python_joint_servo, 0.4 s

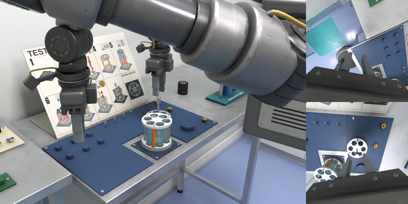R joints 108 9 -114 101 -66 14 -6, 501 -78 101, 0 0 -100, 12 -99 0, 34. L joints 123 46 -125 121 -70 14 23, 451 331 145, 0 0 -100, 67 -74 0, 29. Torso joints 775. Base. Camera -13 726 492, 51 -76 -42, -83 -56 1
right.servo_j([1.892, 0.161, -1.986, 1.761, -1.155, 0.245, -0.108])
right.gripper.move(0.034)
left.servo_j([2.148, 0.800, -2.183, 2.116, -1.219, 0.245, 0.399])
left.gripper.move(0.029)
torso.move(0.775)
base.move(0.000, 0.000, 0.000)

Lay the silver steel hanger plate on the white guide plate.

right.servo_j([1.837, 0.153, -2.009, 1.745, -1.135, 0.192, -0.117])
